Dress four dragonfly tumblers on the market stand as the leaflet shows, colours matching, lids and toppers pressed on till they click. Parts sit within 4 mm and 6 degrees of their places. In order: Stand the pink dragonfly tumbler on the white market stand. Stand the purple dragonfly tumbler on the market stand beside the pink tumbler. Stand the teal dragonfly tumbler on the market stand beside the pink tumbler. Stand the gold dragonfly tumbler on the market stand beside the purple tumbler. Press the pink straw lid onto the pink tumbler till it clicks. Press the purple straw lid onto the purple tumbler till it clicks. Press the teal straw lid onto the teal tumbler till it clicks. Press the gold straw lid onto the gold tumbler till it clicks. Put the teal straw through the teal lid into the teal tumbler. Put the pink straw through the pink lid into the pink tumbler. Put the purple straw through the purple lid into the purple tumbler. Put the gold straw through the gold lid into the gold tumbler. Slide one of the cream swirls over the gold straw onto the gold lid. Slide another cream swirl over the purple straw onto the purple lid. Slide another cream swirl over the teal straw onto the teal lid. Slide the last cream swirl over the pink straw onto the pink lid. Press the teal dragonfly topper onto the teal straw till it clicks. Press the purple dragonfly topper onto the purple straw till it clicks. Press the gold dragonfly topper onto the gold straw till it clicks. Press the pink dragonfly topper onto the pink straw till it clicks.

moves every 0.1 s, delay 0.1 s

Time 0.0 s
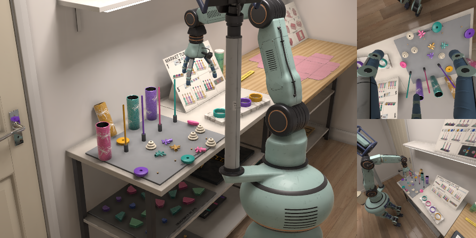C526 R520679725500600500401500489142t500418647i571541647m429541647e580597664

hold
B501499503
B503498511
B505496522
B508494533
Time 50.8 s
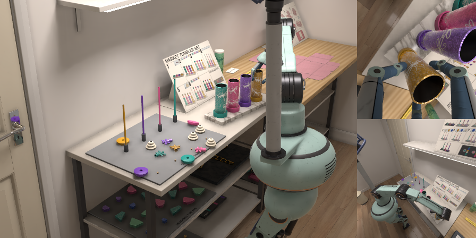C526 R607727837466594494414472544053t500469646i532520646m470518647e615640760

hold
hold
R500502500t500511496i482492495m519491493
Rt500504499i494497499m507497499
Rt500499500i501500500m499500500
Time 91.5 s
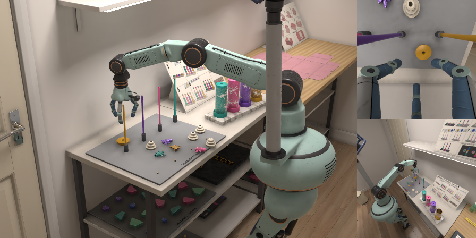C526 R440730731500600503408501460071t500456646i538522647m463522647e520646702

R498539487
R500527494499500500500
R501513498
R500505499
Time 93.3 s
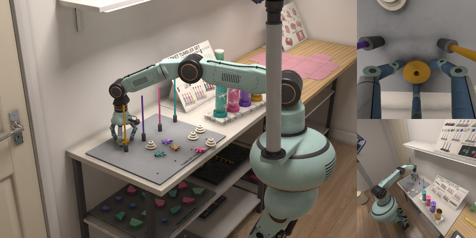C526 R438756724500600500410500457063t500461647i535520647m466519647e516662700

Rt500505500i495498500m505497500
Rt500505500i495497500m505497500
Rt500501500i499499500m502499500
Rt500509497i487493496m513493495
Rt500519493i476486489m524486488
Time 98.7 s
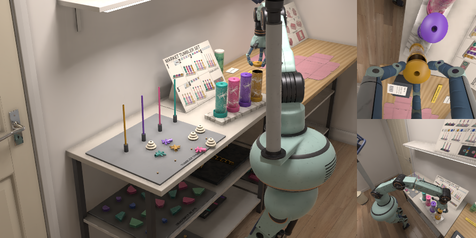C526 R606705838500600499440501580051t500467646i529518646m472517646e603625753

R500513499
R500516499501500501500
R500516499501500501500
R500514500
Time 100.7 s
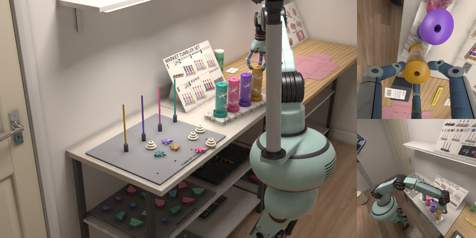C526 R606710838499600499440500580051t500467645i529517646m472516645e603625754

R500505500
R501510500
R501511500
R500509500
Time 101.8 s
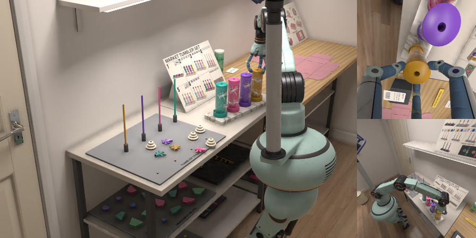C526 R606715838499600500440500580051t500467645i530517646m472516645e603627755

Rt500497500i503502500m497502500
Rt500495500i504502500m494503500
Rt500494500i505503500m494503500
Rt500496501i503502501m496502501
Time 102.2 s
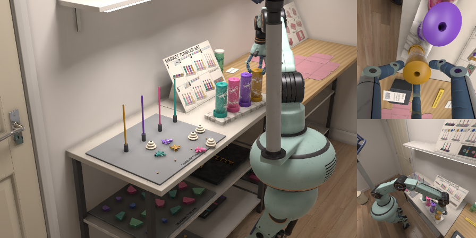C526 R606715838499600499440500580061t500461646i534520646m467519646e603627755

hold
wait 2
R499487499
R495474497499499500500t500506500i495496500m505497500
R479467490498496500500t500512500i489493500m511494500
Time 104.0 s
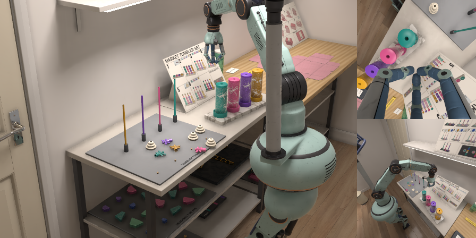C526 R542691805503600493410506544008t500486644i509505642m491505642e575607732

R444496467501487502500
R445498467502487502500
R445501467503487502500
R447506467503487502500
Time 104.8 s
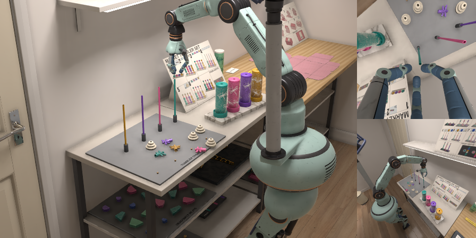C526 R499694779501600500400501509023t500480647i517510646m483510646e557607719

hold
hold
hold
R501510501
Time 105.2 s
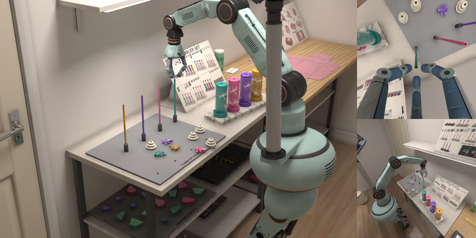C526 R497697778500600500400500508023t500480647i517510646m483510646e556608719

R501521501
R500524501
R499519501
R500511500
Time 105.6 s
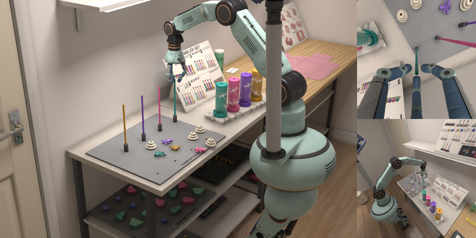C526 R497705778500600500400500508023t500480647i517510646m483510646e555610721

hold
hold
Rt500505500i496498500m504497500
hold
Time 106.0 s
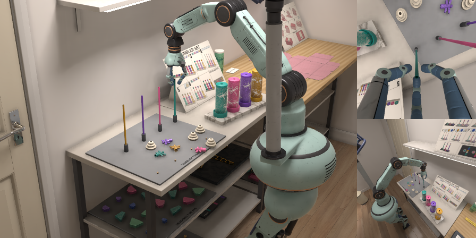C526 R497707778500600500400500508023t500480647i517510646m483510646e554610721

Rt500505500i496498500
Rt500505500i496497500m504498500
Rt500505500i496497500m504498500
Rt500505500i496497500m504498500
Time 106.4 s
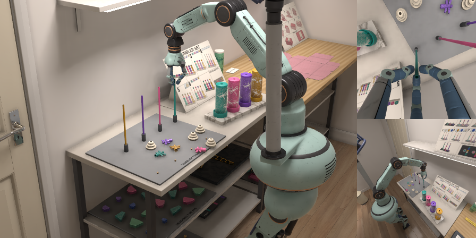C526 R497707778500600500400500508011t500487647i512507647m488507647e554610721

Rt500505500i496498500m504497500
Rt500503500i495498500m504497500
Rt500504498i495497497m505497497
Rt500508495i489494493m511494493
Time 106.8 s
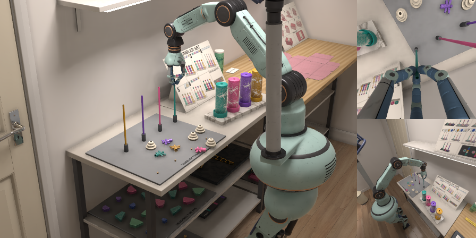C526 R497707778500600500400500508005t500491647i509505648m490505648e554610721

Rt500512493i485491489m515492489
hold
Rt500510494
Ri486492491
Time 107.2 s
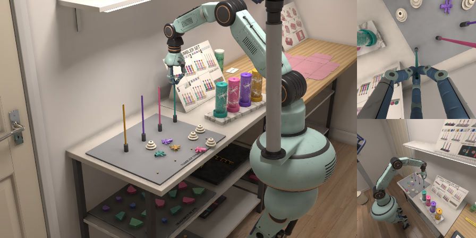C526 R497707778500600500400500508002t500492646i508504646m491505646e554610721

hold
R500498500
R500488500
R501476500
R505467501500502500500
R511463502500504501500
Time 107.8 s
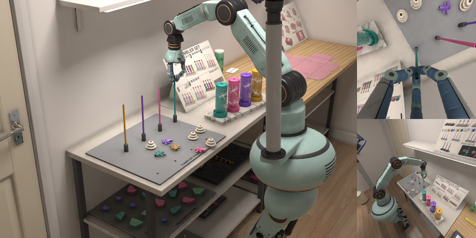C526 R497701778500600500400500508002t500492646i508504646m491505646e555609720

R524459504500507502500
R537457506500511503500
R545455508500513503500
R546456509499513501500
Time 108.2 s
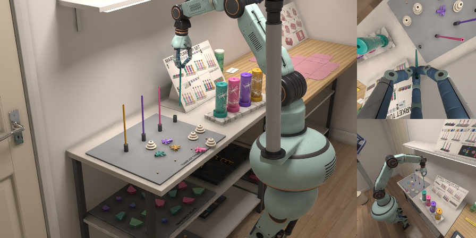C526 R507684780496600501402496519002t500492646i508504646m491505646e565600716

R545457509499513499500
R546459510499513498500
R547463511500512497500
R545469511500510497500
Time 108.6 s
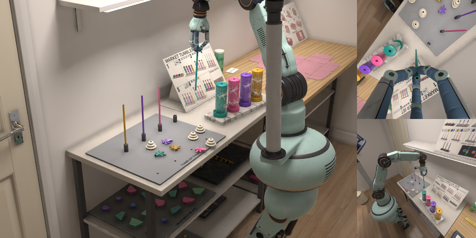C526 R527665784496600501407496537002t500492646i508504646m491505646e577592711

R535482507500507498500
R524495504500504498500
R512501502
R504501502
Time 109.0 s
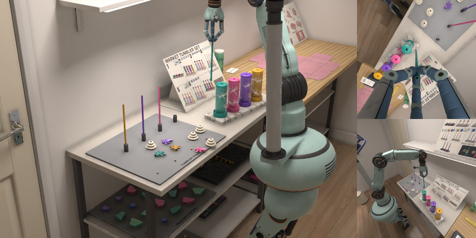C526 R543657787499600501412498548002t500492646i508504646m491505646e583589709

R501500501
Ri486493491m514494492
hold
hold
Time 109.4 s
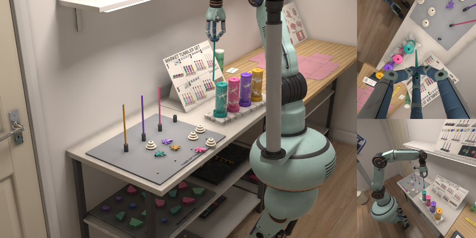C526 R544657788499600501412499548002t500492646i508504646m491505646e583589709

R511501502499500500500
R522502503
R524503504499500501500
R519503503499500501500
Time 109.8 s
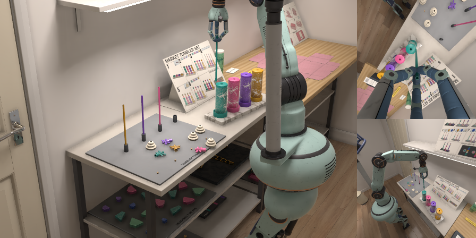C526 R547657788499600500412499548002t500492646i508505646m491505646e585588709

R512502502499500500500
R507503501
R503504500
R501504500
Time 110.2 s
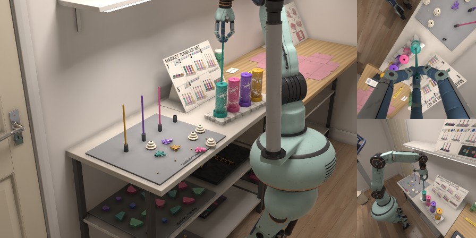C526 R555659789498600499412499548002t500492646i508505646m491505646e587588709

R500505500
R500506500
R499509500
R500510500
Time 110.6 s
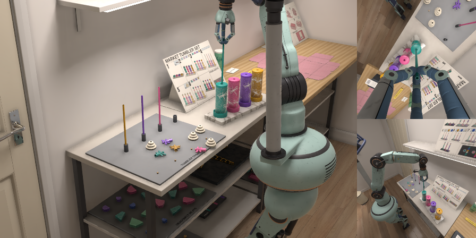C526 R555661789499600499412499548002t500492646i508505646m491505646e587588709

R500507500
hold
hold
hold
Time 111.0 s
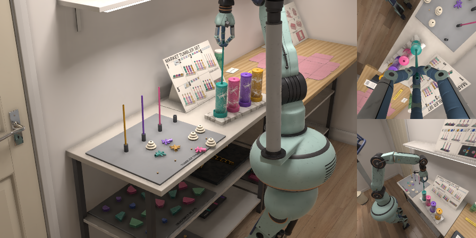C526 R555664789499600499412499548002t500492646i508505646m491505646e587588710

R500512500
R500526500
R500539500
R500546500
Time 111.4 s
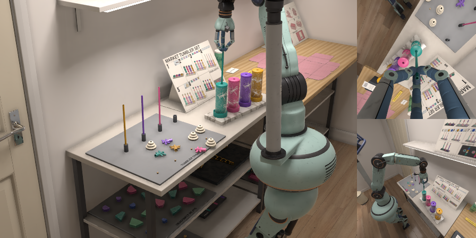C526 R555669789499600499412499548002t500492646i508505646m491505646e586589710

R500550500
R500549500
R500542500
R500534500
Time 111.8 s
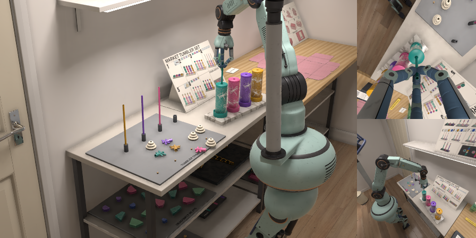C526 R555692789499600499412500548002t500492646i508505646m491505646e584592716

R500524500
R501515500
R501507500
hold
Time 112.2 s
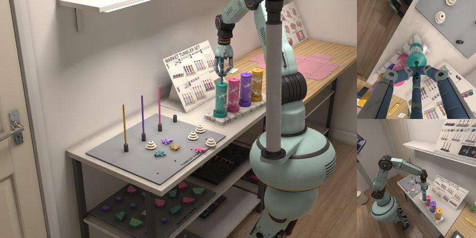C526 R555701789499600499412499548002t500492646i508505646m491505646e582594720

hold
Rt500505498i492496496m507496496
Rt500499500i499500500m501500500
Rt500498500i502501500m498501500
Rt500496500i503502500m497502500
Rt500493500i506503500m494504500
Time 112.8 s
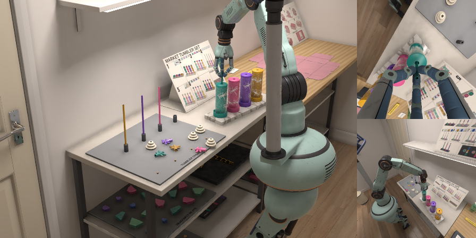C526 R555701789499600499412499548006t500490646i510506646m490506646e582594720

Rt500493500i506503500m494503500
Ri504502500m497502500
hold
hold
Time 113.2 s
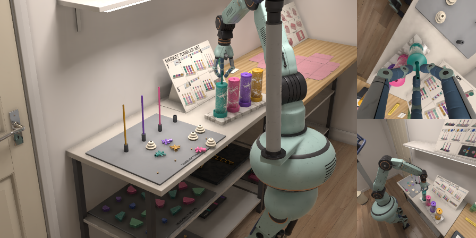C526 R555702789499600499412499548020t500482646i516509646m485509646e582595720

hold
R500486500
R496473499t500498500i502501500m498501500
R481468492499496500500
R463473484498491499500i501501500
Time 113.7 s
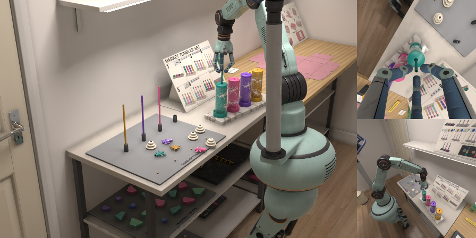C526 R554694789499600499412499547022t500481646i517509646m484510646e583593717

R448480478499487499500
R442488475499486499500
R440494473498485499500
R439497473499486500500
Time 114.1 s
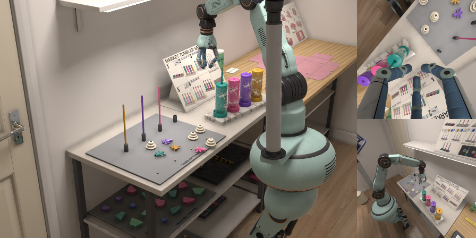C526 R532686779501600497404502530023t500480646i517510646m483510646e577592713

R439500473500486501500
R440502472500486501500
R440504472500487501500
R441507472501488502500
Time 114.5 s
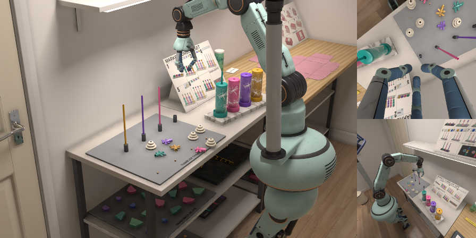C526 R505686767502600497400502509024t500480646i517510646m483510646e565597711

R444512473501488502500
R449517475502489502500
R465520483501493502500
R482520491501497501500
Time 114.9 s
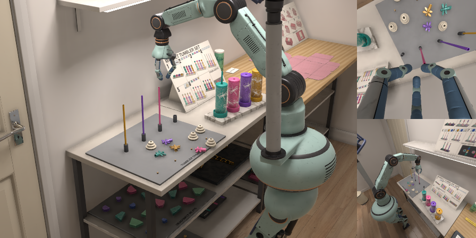C526 R482692756501600500400501492024t500480646i517510646m483510646e552604709

R495512497500499501500
hold
hold
hold
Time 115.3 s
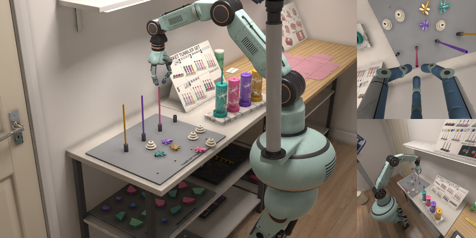C526 R480696754500600500400500491024t500480646i517510646m483510646e549607709

R500512500
R500522499
R499524499
R499519500
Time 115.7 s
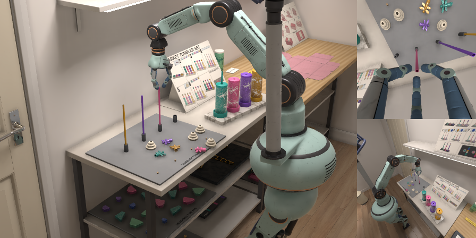C526 R480701754500600500400500491024t500480646i517510646m483510646e548608710

R500511500
R501504500
hold
Rt500504500i496498500m503498500
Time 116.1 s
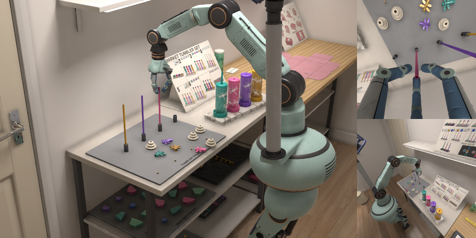C526 R480707754500600500400500491024t500480646i517510646m483510646e547610711

hold
Ri496498500m504498500
Rt500504500i496498500m504498500
Ri496498500m504498500
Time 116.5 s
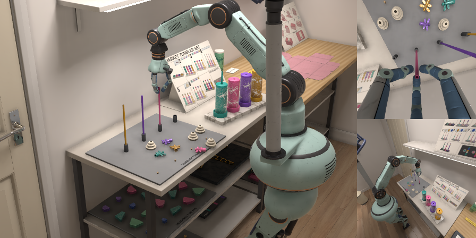C526 R480707754500600500400500491015t500484646i513508646m486508646e547609711

Rt500504500i496497500m504498500
Rt500504500i496497500m504497500
Rt500504500i496497500m504497500
Rt500502501i495497500m504497500
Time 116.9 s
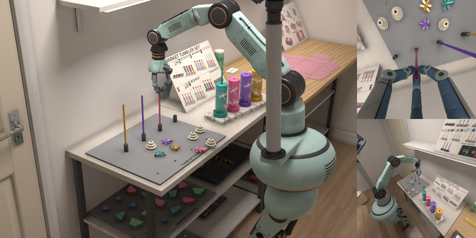C526 R480707754500600500400500491006t500489646i509505647m490506647e547609711

Rt500503498i494497497m505497497
Rt500508495i489494492m510494493
Rt500512493i485492489m515492489
Rt500511494i486492490
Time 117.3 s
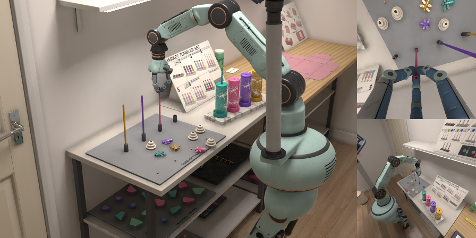C526 R480707754500600500400500491003t500490646i507504646m491505646e547609711

Rm514493491
hold
hold
R499487500
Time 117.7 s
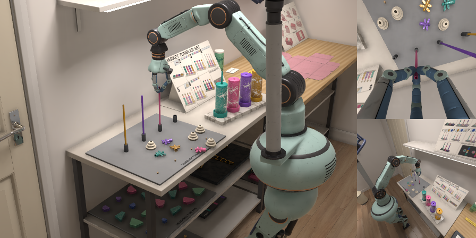C526 R480707754500600500400500491002t500490646i507504646m492505646e547609711

R500474501
R505466503501502500500
R513464507500504501500
R527465517500508502500
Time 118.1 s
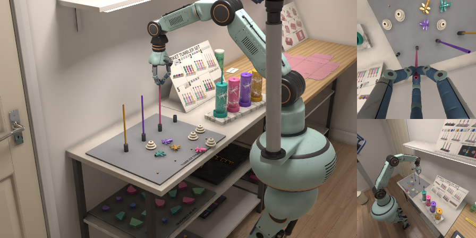C526 R481695755500600500400500493002t500490646i507504646m492505646e549606709

R541468526500513503500
R548471531500516503500
R549474533499517502500
R548475535499516501500
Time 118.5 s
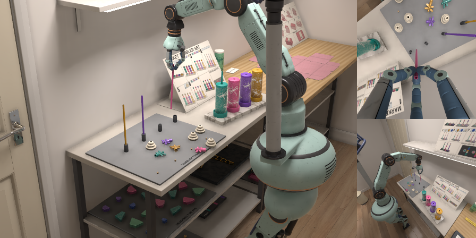C526 R498682766495600501401495512002t500490646i507504646m492505646e562597709

R548475536499516500500
R547474536499516498500
R547474537499516498500
R546475537499515498500
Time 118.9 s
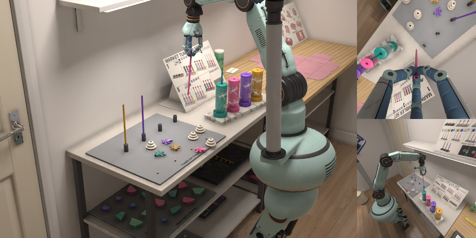C526 R519671782495600500407495536002t500490646i507504646m492505646e572594712

R547476536499515497500
R548476536500515497500
R549478535500514497500
R550483532500513497500
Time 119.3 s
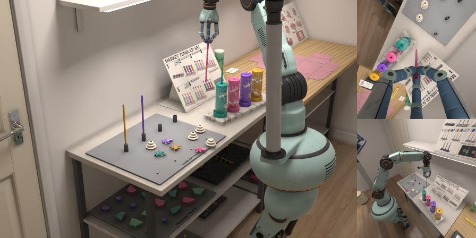C526 R540660798498600500417498556002t500490646i507504646m492505646e578595718

R548488527500511498500
R538496517501508499500
R525503507501504499500
R513504501
